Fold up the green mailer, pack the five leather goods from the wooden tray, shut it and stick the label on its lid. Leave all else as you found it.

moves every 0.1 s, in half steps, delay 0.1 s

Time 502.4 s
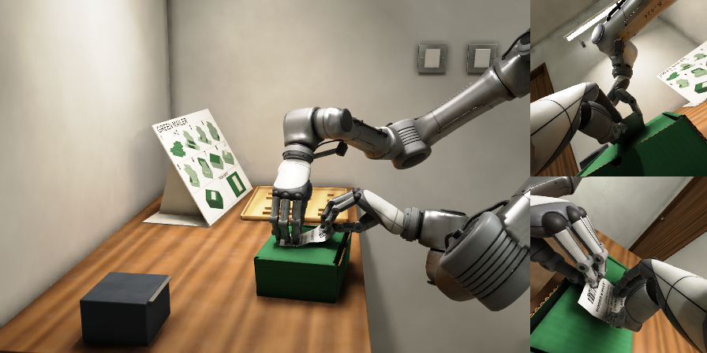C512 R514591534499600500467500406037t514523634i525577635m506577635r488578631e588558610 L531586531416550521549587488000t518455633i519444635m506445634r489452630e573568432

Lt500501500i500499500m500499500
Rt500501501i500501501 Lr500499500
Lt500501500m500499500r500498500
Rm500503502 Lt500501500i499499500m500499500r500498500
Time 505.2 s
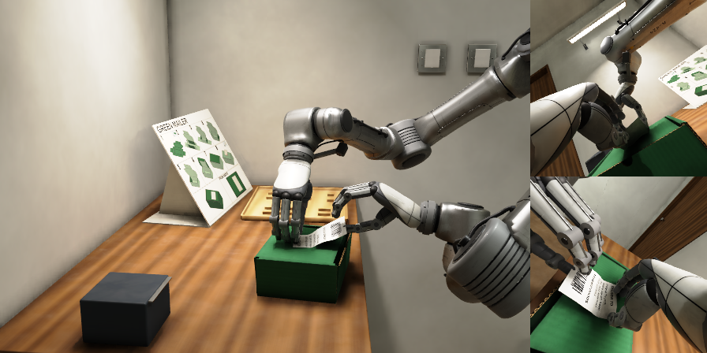C512 R514591534499600500467500406038t514523634i524577635m507578635r488578631e588559610 L539581528417551521549586487023t515470635i525430635m506431635r489430632e575569429

Rt500509499i500497500m500497500 L507446432491500467500e496466435
Rt500503499i500501500m500499500 L484466412494498478500e498450411
Rt500501500i500502501 L471474402496498486500e503438398
L469474401497500489500e511430393
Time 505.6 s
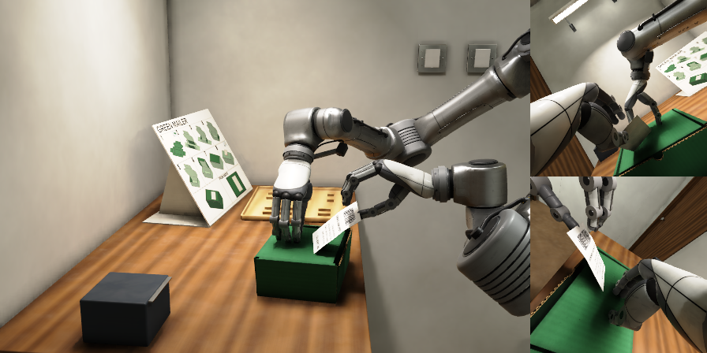C512 R514591534499600500467500406031t515527633i524573634m506576634r488578631e588558610 L541572514430570518567572483022t515469634i525430635m506431635r489430632e575561416

Rt500501501i500502501m500502501 L470476404498500487500e517422394
Rt500500501 L474478413497498489500e521422408
Ri500503501 L483486449497498494500t500500501e513450445
L496494484
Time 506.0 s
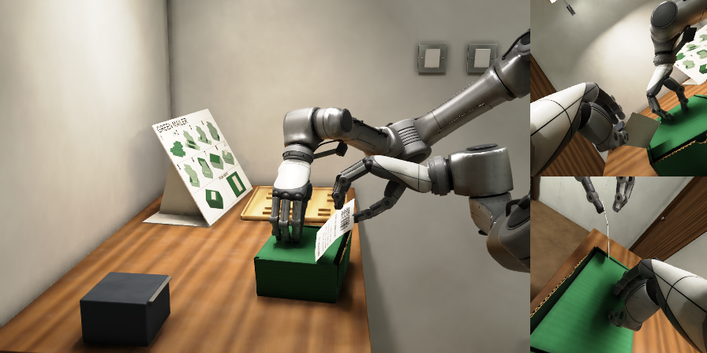C512 R514591534499600500467500406033t514526634i524574635m506576635r488578631e588558610 L535567494437576516574565482022t515469634i525430635m506431635r489430632e578545393

L499498502500500500500
hold
hold
Ri501503500 L502500501
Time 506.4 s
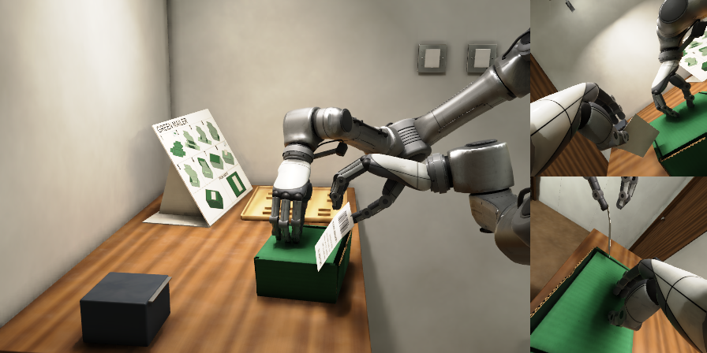C512 R514591534499600500467500406033t514525634i524574635m506576635r488578631e588558610 L534566492438577516574564481022t515469635i525430635m506431635r489430632e579543391

hold
L502502501t500501500
Rt500499500 L501502503
Ri500501500
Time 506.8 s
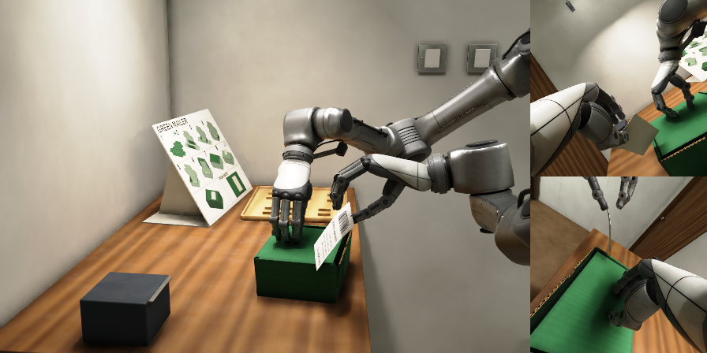C512 R514591534499600501467500406034t514525634i525576635m506576635r488578631e588558610 L534566491438577516574564481022t515469635i525430635m506431635r489430632e579543391

hold
hold
Lt500500499
hold
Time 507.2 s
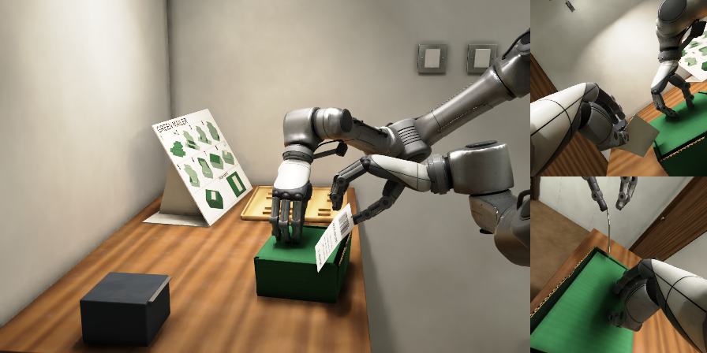C512 R514591534499600501467500406034t514525634i525576635m506576635r488578631e588558610 L534567492438577516574564481023t515470635i525430635m506431635r489430632e579543391

hold
hold
hold
Lt500499500
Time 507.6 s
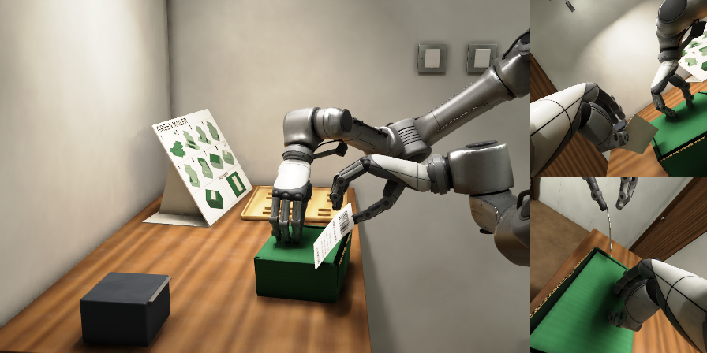C512 R514591534499600501467500406034t514525634i525576635m506576635r488578631e588558610 L534566492438577516574564481023t515470634i525430635m506431635r489430632e579543391

Lt500499501
R506490510 L502498508493504512500
R508458523 L501496522480510530500
R512442548t500499500 L501496535472514544500
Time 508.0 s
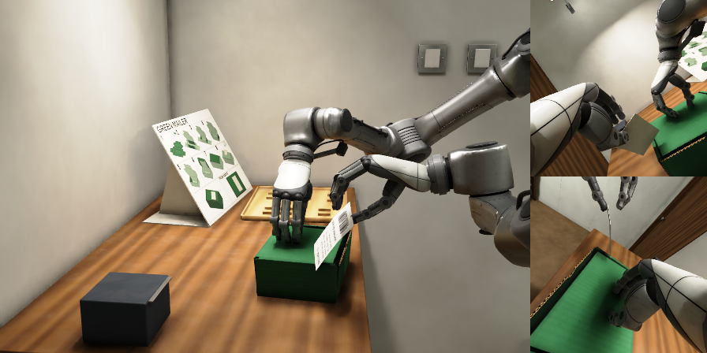C512 R514591535499600501467500406035t514525634i525577635m506577635r488578631e588558611 L534566492435575515572566479022t515469634i525430635m506431635r489430632e579544392

R519456575i500501500 L503498543471516546500e474506533
R522474591e533488556 L499502555475514539500e468508544
R522480594e536490553 L492504567484510528500e466520559
R516486569 L489510575493506517500e470528568
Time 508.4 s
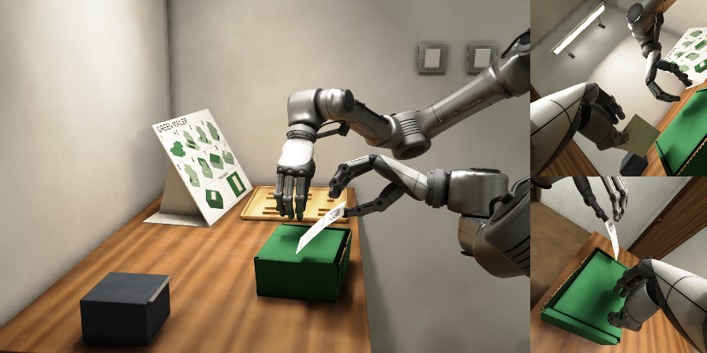C512 R517582549499600500467499406037t514524634i525577635m506577635r488578631e592554621 L533565501416554509546579458022t515469635i525430635m506431635r489430632e574547400

R507494532 L487510575498502508500e472528572
R503498506 L488510574500500504500t500501499e477528572
L489510572e480524571
L489510572501502503500e484522572
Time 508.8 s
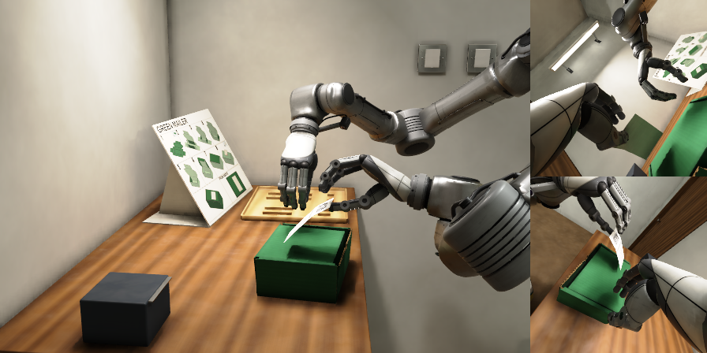C512 R519580558499600500467499406037t514524634i525578635m506577635r488578631e596553627 L529567517412546509538581455022t515469634i525430635m506431635r489430632e568553415

L490510573e487520571
L494508554502500501500e491512552
L498502524502500501500e495504525
Lt500500501
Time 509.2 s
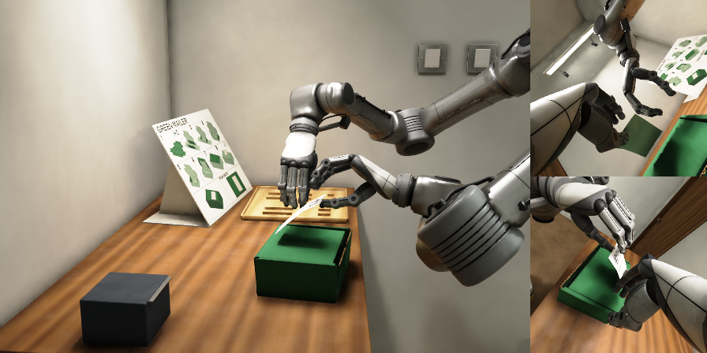C512 R519580558499600500467500406037t514524634i525578635m506577635r488578631e596553627 L527570532411545509536581455023t515470634i525430635m506431635r489430632e565558430

hold
hold
Lt500499500
hold
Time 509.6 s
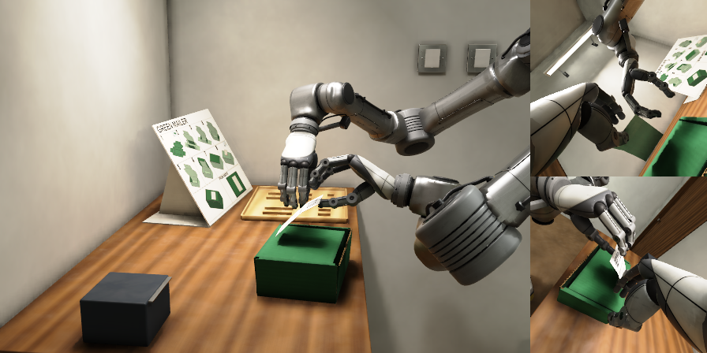C512 R519580558499600500467500406037t514524634i525578635m506577635r488578631e596553627 L526570532411545510536582455023t515470635i525430635m506431635r489430632e565558430

hold
L502498497
hold
hold
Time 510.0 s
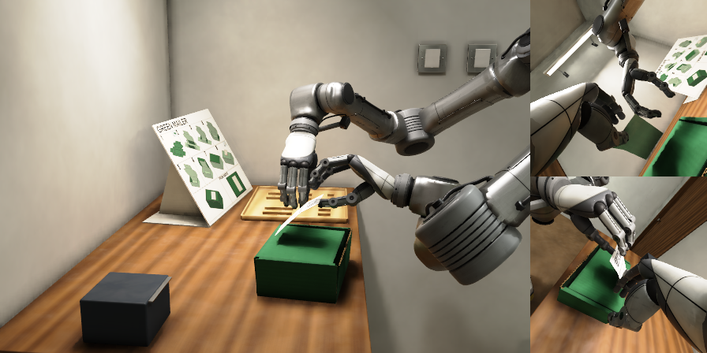C512 R519580558499600500467500406037t514524634i525578635m506577635r488578631e596553627 L526570532411545510536582455023t515469634i525430635m506431635r489430632e565558430

L503500499
L503508499502504501500
L501516498503508499500
L499518497
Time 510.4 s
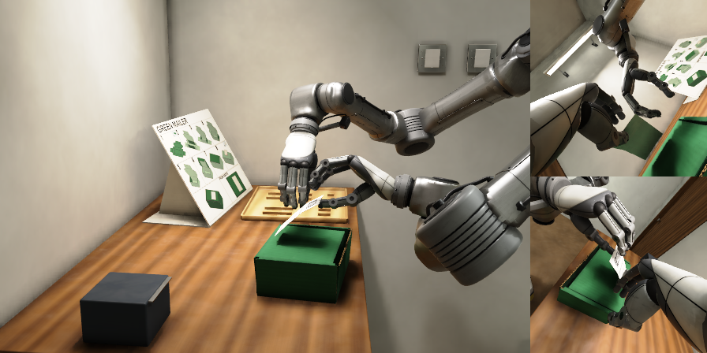C512 R519580558499600500467500406037t514524634i525578635m506577635r488578631e596553627 L527570532411544511535582455023t515469634i525430635m506431635r489430632e565558429

L502518497
L511522497
R500500493 L519528495
R483504458500502500500 L520534493e511512502
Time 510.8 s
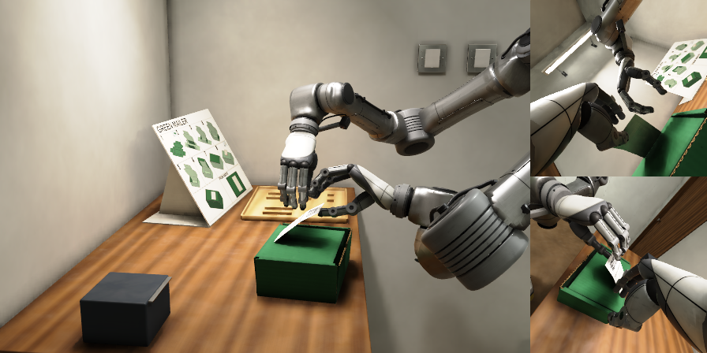C512 R519580558499600500467500406037t514524634i525578635m506577635r488578631e596553627 L527575532412545514535582455023t515469634i525430635m506431635r489430632e567559428

R465510420 L517536494
R458516400501502498500 L512534495t500500499
R461520404 L509530496
R476530438 L506524497
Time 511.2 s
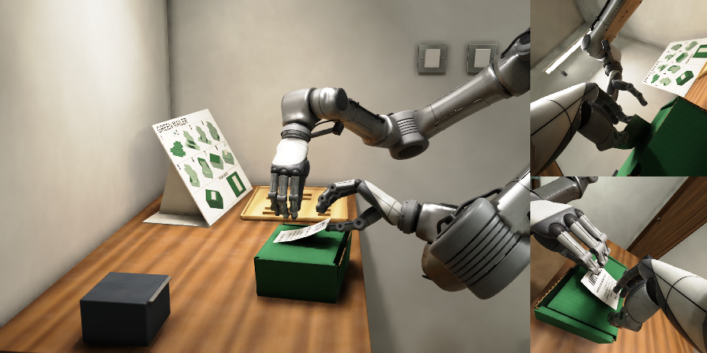C512 R513583544501600500466500406037t514524634i525578635m506577635r488578631e588554616 L530583531412545513535582455022t515469634i525430635m506431635r489430632e570562428

R491540472 L504518500
R501536494 L503510502
R503522499
R503514499 Lt500499501
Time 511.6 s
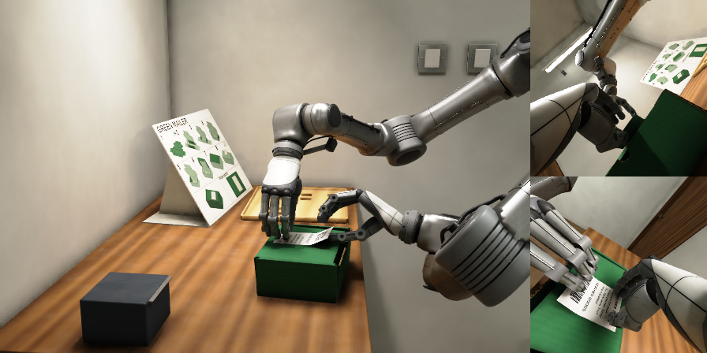C512 R509590536501600500465501406037t514524634i525578635m506577635r488578631e585556609 L531587531412545514535582455023t515470634i525430635m506431635r489430632e571564429

R503514499m500501500
hold
R502514501i500500501
Rt500503500i500499500m500501501
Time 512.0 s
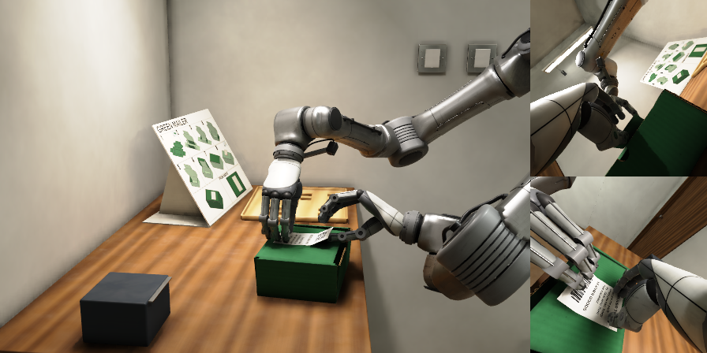C512 R509591535500600500465500406038t514523634i525577635m506577634r488578631e586557608 L531587531412545514535582455022t515469634i525430635m506431635r489430632e571564429

R502512501t501509499i499497500m500499500
R502502501t501514498i499494499m500497500
R505492499t501513498m500498500
R521484496t500505499i500497499
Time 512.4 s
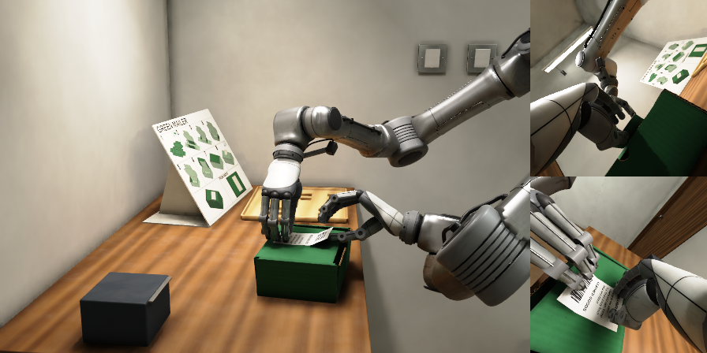C512 R509591535500600500465500406025t516532633i524573635m506575634r488578631e585557608 L531587531412545514535582455022t515468634i525430635m506431635r489430632e571564429

R536482493t498490502i501506501m500503501
R543494490 Lt500501500
R538506490
R522514494i500501500
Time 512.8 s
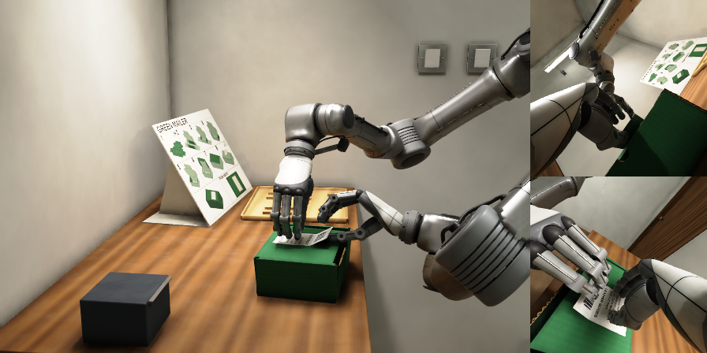C512 R516589534500600500465500406035t514525634i525577635m506577635r488578631e588558611 L531587531412545514535582455022t515469635i525430635m506431635r489430632e571564429

R508516498 Lt500501499
R503514499
R503516499
hold
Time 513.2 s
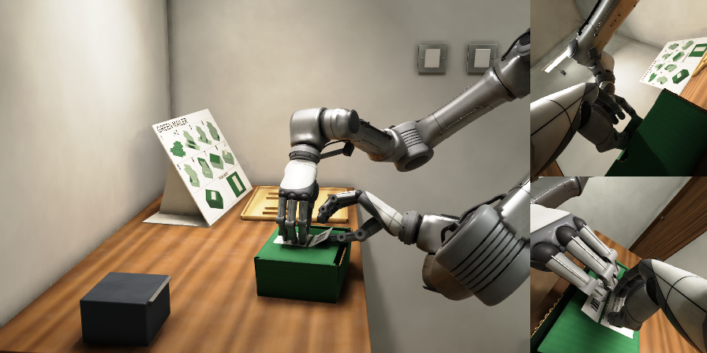C512 R517591533500600500465500406037t514524634i525577635m506577635r488578631e590560611 L531587531412545514535582455024t515470634i525430635m506431635r489430632e571564429

Rm500501501 Lt500499500
Rm500502501 Lt500498500
hold
hold
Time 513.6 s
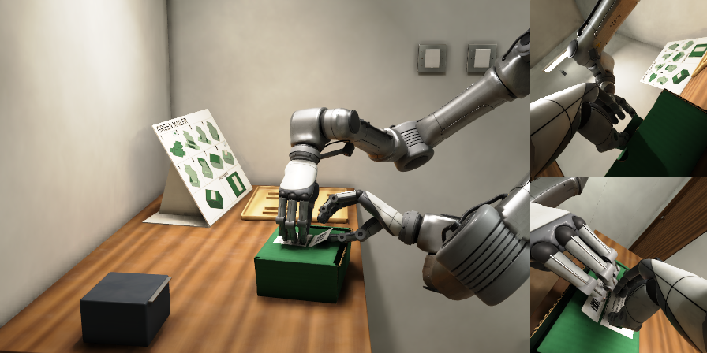C512 R517591533500600501465500406037t514523634i525577635m506576635r488578631e590560611 L531587531412545514535582455024t515470634i525430635m506431635r489430632e571564429

Lt500498500
Rm501503501
Rt500501500
Ri500500501
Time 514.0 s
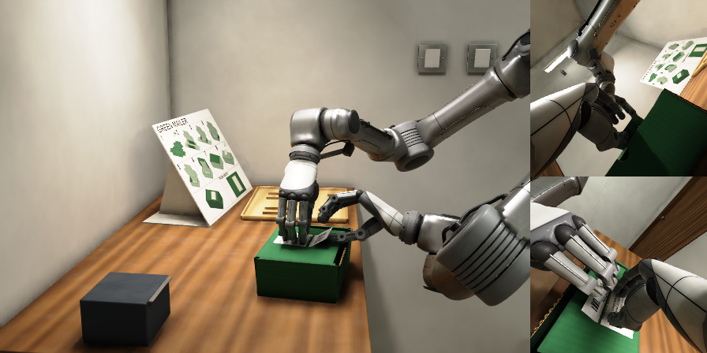C512 R517591533500600501465500406037t514524634i525577635m506577635r488578631e590560611 L531587531412545514535582455023t515469634i525430635m506431635r489430632e571564429

hold
Rm500503502
Rm500503502
Ri500501500 L500498500
L499498502
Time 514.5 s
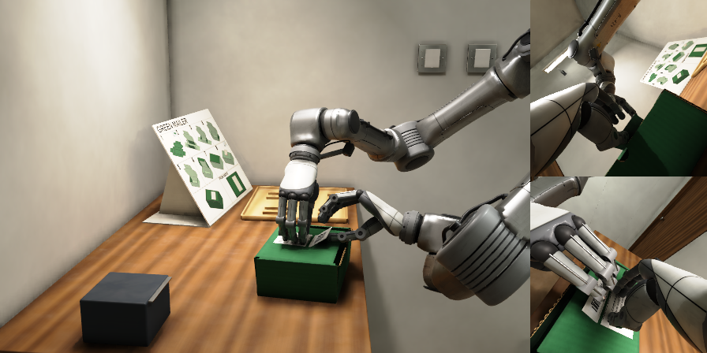C512 R517591533500600500465500406037t514523634i525577636m507577635r488578631e590560611 L531587531412545514535582455022t515469634i525430635m506431635r489430632e571564429

hold
Rt500502500m499504502
Ri500502500
hold
L501500498
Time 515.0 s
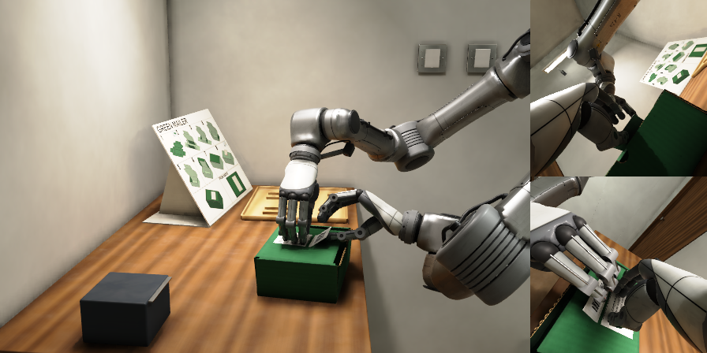C512 R518591533499600500466500406037t514523634i525577636m507577635r488578631e590560611 L531587531412545514535582455022t515468634i525430635m506431635r489430632e571564429

R502516501 L504500498
L508500498
L508500498
Ri500499500 L506502497
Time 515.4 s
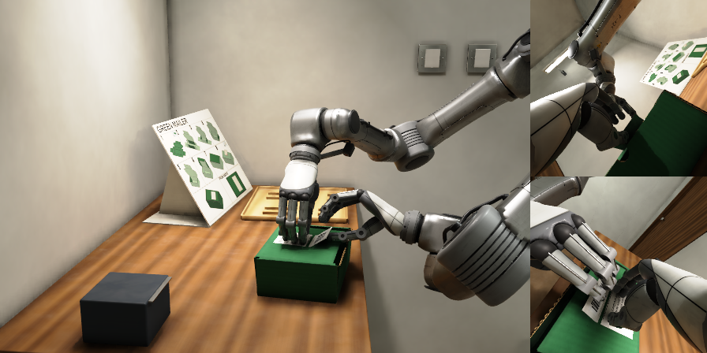C512 R518591533499600500466500406038t514523634i525578636m506577635r488578631e590560611 L532587531412545514535582455022t515468634i525430635m506431635r489430632e572565429

Rm500505502 L506502497e497498501
Rt500503500 L507500500
L507500500
L505500499
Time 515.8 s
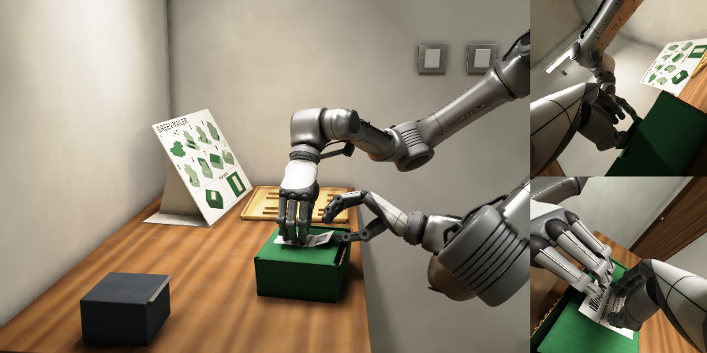C512 R518591533499600500466500406038t514523634i525578636m507577635r488578631e590560611 L533587530412545514535582455022t515468634i525430635m506431635r489430632e571565429

hold
hold
L504496498
L509494496
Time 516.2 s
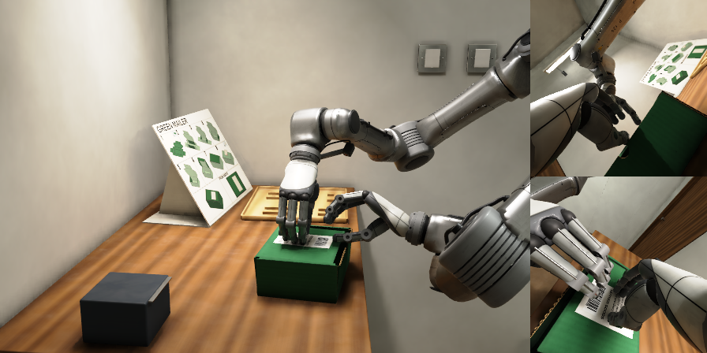C512 R518591533499600500466500406038t514524634i525578636m507577635r488578631e590560611 L534587530412545514535582455022t515468634i525430635m506431635r489430632e572565428

Rt501503499 L516490496
L519486495
L522478494
Rm499506502 L525470489
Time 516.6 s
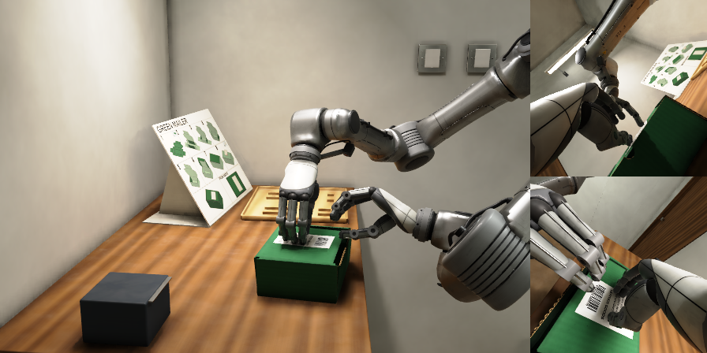C512 R518591533499600500466499406037t514524634i525578635m507577635r488578631e590560611 L538585529412545514535582455022t515468634i525430635m506431635r489430632e573565427

L520456470501500498500e494482474
Rt500502500 L510444450503498495500e492470454
L490446434507494483500e498464439
L474456425511490474500e503462430
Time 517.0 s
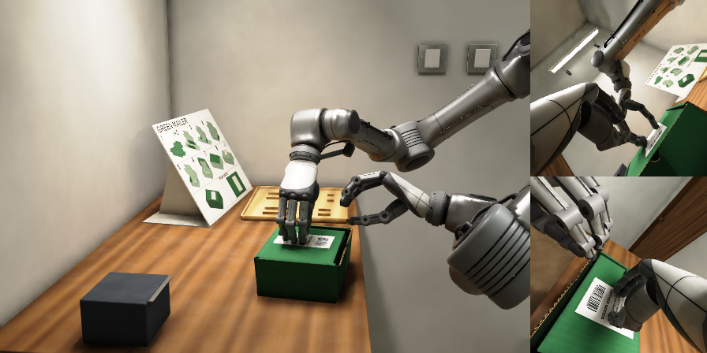C512 R518591533499600499466499406037t514524634i525578635m506578635r488578631e590560611 L541575522413548514538581456022t515468634i525430635m506431635r489430632e572562421

Rt500502501i501499500 L463464423512488468500e505456427
Rm500505503 L459468423513488466500e508450426
L459468423513488466500e508442426
Rt500501500 L457470422513488466500e511436425
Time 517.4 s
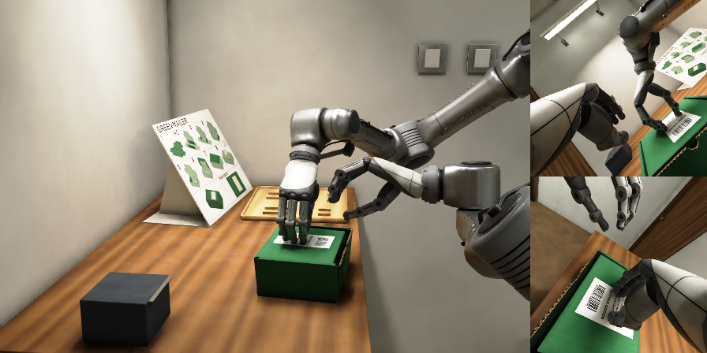C512 R518591533499600500465500406036t514525634i526577635m506578635r488578631e590560611 L533568505427567513561572468022t515468634i525430635m506431635r489430632e574552405

Ri499500500m501505502 L457470422513488466500e514428427
Rt500501500 L461470427513488470500e516426433
Rm501506502 L477480457508492482500
L492492486
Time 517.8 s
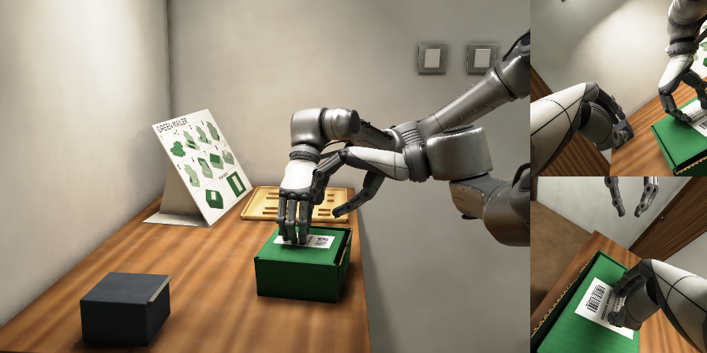C512 R517591533499600500465500406036t514524634i525577635m506577635r488578631e590560611 L526563489443581514579558479022t515468634i525430635m506431635r489430632e577537390

Rt500501500
hold
hold
Ri500501500
hold
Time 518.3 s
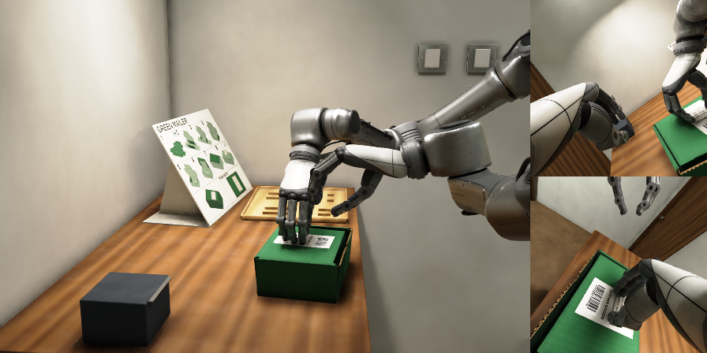C512 R517591533499600500465500406036t514525634i525577635m506578635r488578631e590560611 L525563488444582514579558480022t515468634i525430635m506431635r489430632e577535388

Rt500500499m501506503 L499502502
Rt500499500
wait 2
R503506502
R503496502
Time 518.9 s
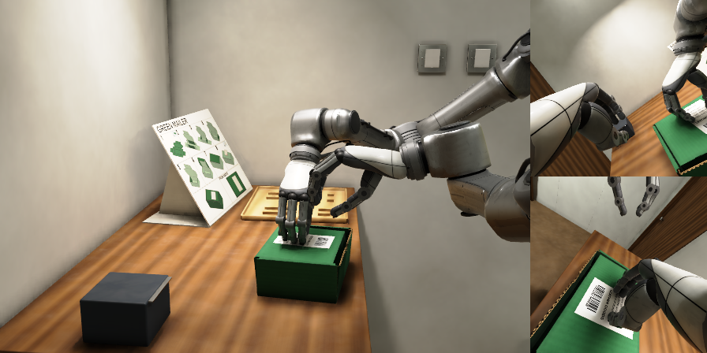C512 R517591533499600500465499406037t514524634i525578635m507577635r488578631e590560611 L525563488444582514579558480022t515468634i525430635m506431635r489430632e577535388

R506488501
R511480497
R525480493m500499499
R539486492m499495498
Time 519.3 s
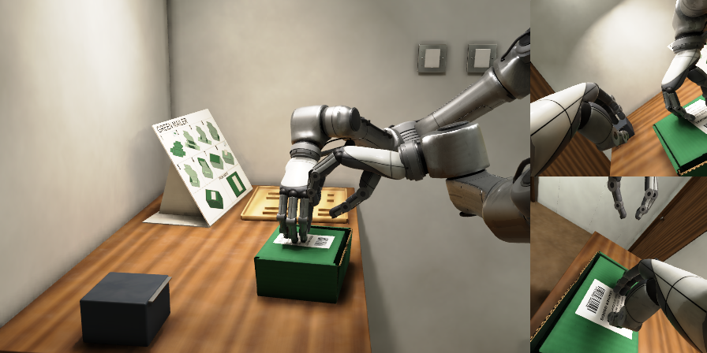C512 R518589533500600500465500406041t514524634i525578635m507583638r488578631e590560611 L525563489444582514579557480022t515468634i525430635m506431635r489430632e577535388

R544498491m499495498
R543504490
R529512494
R515516497
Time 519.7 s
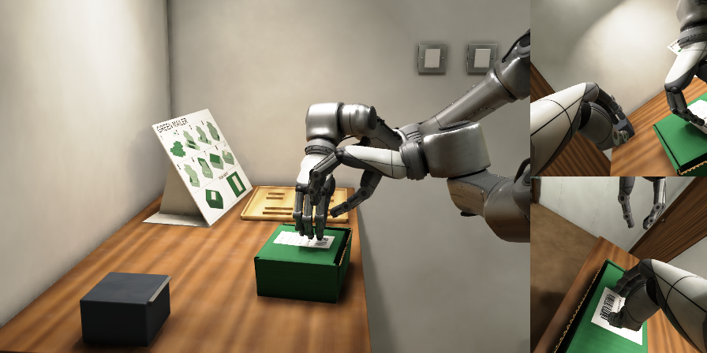C512 R527588531500600500465500406038t514523634i525578635m506578636r488578631e593562613 L525563488444582514579558480022t515468634i525430635m506431635r489430632e577535388

R507518500
R503516499
R502512501
R503514502t500501500
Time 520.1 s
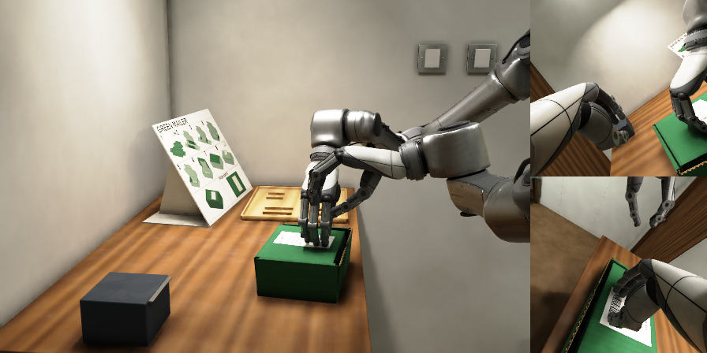C512 R528591530500600500465500406038t514523634i525578635m506577635r488578631e595564613 L525563488444582514579558480022t515468634i525430635m506431635r489430632e577535388

hold
hold
Rt500502500
hold
Ri500499500
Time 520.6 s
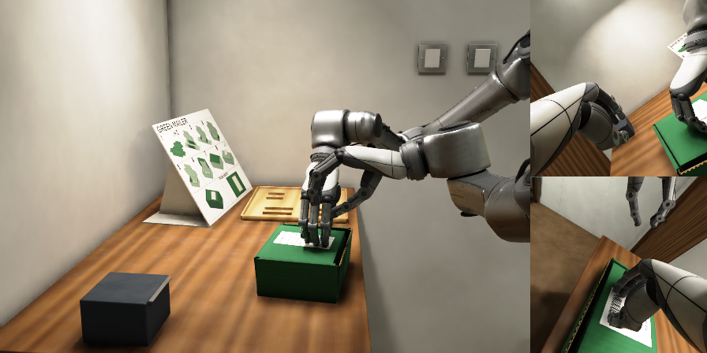C512 R528592530500600500465500406038t514523634i525578635m506577635r488578631e595564613 L525563488444582514579558480022t515468634i525430635m506431635r489430632e577535388

Rm501501501
hold
R502504504t500503500
R502494504
R502484501
R503470499t500499500
R504458500i500501500
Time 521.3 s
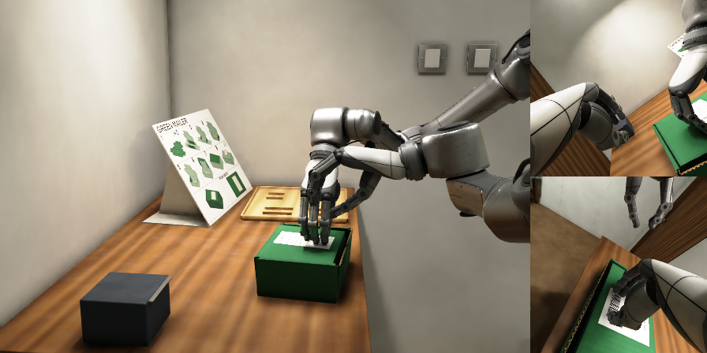C512 R528590530500600500465500406036t514526634i525577635m507578636r488578631e595563613 L525563489444582514579557480022t515468634i525430635m506431635r489430632e577535388

R503454502m499499500
R502470501
R500488500
R502498501
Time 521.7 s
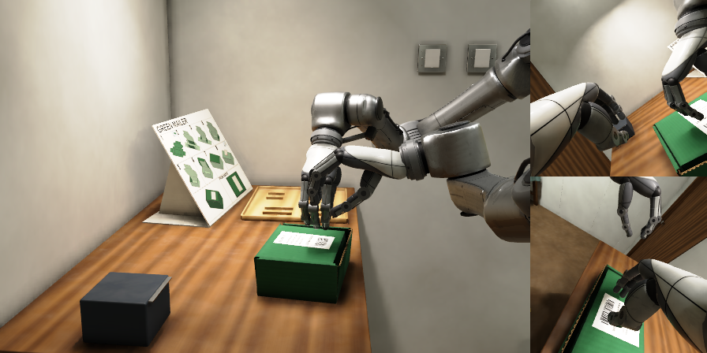C512 R528582530500600500465500406037t514524634i525578635m506578636r488578631e592560614 L525563488444582514579558480022t515468634i525430635m506431635r489430632e577535388

hold
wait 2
R502500504
hold
hold
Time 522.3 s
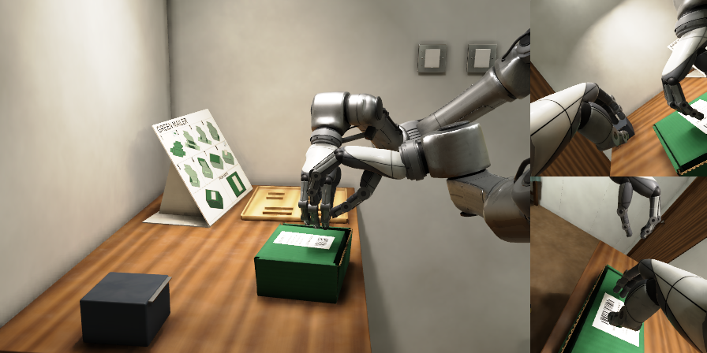C512 R528582531500600500465500406037t514524634i525578635m506577636r488578631e592560614 L525563488444582514579558480022t515468634i525430635m506431635r489430632e577535388

hold
R509472528t499497500i500503500m500503500r500503500e507492516 Lt499504500i500496500m500496500r500496500
R517448558500504500500t499493500i500506500m500507500r500506500 Lt499507500i500493500m500492500r500493500
R521444576499512502500t498490500i500509500m500510500r500509500 Lt498510500i500490500m500490500r500490500
R521454584496522502500t498489500i500510500m500510500r500510500 Lt498510500i500490500m500489500r500490500
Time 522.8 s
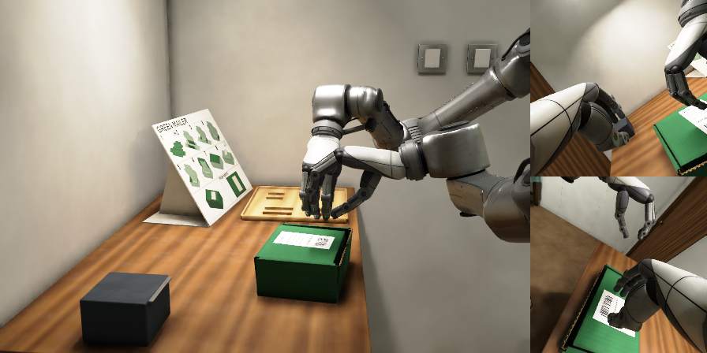C512 R530577536500600500464500407043t514521634i525581635m506581636r488581631e594558618 L525563488444582514579558480029t515472634i525427635m506427635r489426632e577535388

R518466589496534502500t498489500i500511500m500510500r500511500 Lt498511500i500489500m500489500r500489500
R517474591496540502500t498490500i500511500m500510500r500511500 Lt498511500i500489500m500489500r500489500
R519476592496542502500t498490499i500510500m500511499r500511500 Lt498511500i500489500m500490500r500489500
R519476592495544504500t498490499i500510500m500511499r500510500e567508541 Lt498510500i500490500m500490500r500490500
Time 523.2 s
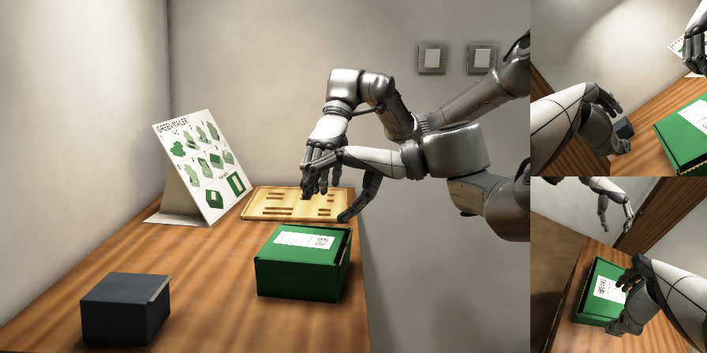C512 R533569555497600497444496417071t511507634i525595636m506594636r488595631e605557631 L525563489444582514579558480057t513486634i525412635m506412635r489412632e577535388

R517476591495544504500t498489500i500510500m500511500r500510500e565508535 Lt498510499i500490500m500490500r500490500
R517480583496540502500t498489499m500511500r500510500e556504530 Lt498511499i500490500m500489500r500490500
R511486553499524502500i500506500r500508500 Lt498511500i500490500m500489500r500489500
Ri500504499 Lt498511500i500493501m500489500r500489499
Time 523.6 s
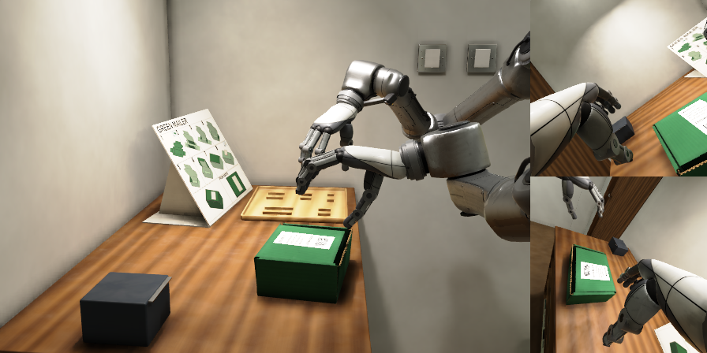C512 R536564574493600495421491439099t509493634i525608636m506609636r488609632e620558640 L525563489444582514579558480084t511499634i525399635m506399636r489398632e577535388

Lt499507499i500493500
R501500498
hold
hold
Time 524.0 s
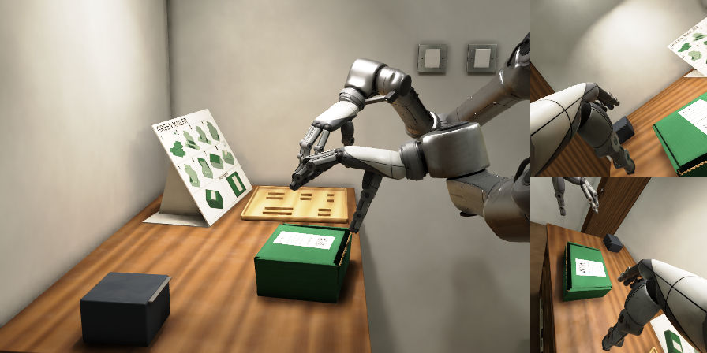C512 R537564576493600495419491442103t509490633i525612635m506612635r488614632e621558641 L525563489444582514579558480104t509510633i525389635m507388636r489387631e577535388

L504496500i500498499
L505496499
hold
hold
